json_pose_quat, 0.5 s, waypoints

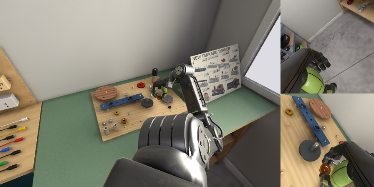R 151 -668 82, 1 -2 -100, 95 -30 1, 22, tips 15 27 124, 24 63 125, 6 65 125, -10 42 56, -22 42 51. L 221 532 285, 1 1 -100, -71 -71 -1, 41, tips 15 -19 124, 21 -75 125, 4 -75 125, -13 -75 121, -28 -76 109. Base. Head -70 40. Camera 48 -80 593, 26 -72 -64, -94 -34 0
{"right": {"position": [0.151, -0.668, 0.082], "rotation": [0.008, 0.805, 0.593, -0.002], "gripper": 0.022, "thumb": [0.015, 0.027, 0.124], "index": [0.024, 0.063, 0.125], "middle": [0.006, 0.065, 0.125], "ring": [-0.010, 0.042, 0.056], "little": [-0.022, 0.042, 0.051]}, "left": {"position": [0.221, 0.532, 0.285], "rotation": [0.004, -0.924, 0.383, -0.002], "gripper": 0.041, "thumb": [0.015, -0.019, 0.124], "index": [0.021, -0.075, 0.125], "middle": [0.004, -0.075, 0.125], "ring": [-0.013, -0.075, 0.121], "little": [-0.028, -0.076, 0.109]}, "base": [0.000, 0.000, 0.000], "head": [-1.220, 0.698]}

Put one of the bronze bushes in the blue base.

{"right": {"position": [-0.039, -0.604, 0.076], "rotation": [0.005, 0.872, 0.489, -0.002], "gripper": 0.007, "thumb": [0.015, 0.043, 0.119], "index": [0.022, 0.056, 0.123], "middle": [0.006, 0.056, 0.121], "ring": [-0.010, 0.043, 0.056], "little": [-0.021, 0.042, 0.051]}, "left": {"position": [0.221, 0.533, 0.284], "gripper": 0.040, "ring": [-0.012, -0.075, 0.121], "little": [-0.028, -0.077, 0.109]}}
